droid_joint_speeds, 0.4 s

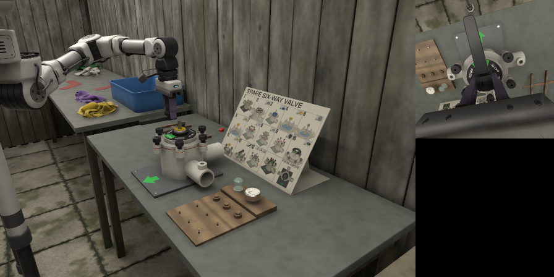R joints -37 104 83 115 75 90 -71, 642 -167 994, 0 0 -100, 14 99 0, 31. Torso joints 637. Base. Camera 65 -1056 1310, 60 71 -37, 76 -65 -3

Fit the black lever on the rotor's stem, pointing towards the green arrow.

[0.10, -0.01, 0.06, -0.20, 0.03, 0.00, 0.08, 0.82, 0.000, 0.000, 0.000, 0.000]
